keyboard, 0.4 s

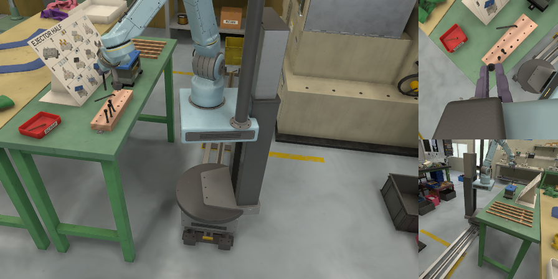R -352 518 994, -49 74 46, 69 1 72, 11. Base. Camera 1597, 3 63 78, 100 -4 0

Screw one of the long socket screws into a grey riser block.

> x11 B 0 0 -5.9
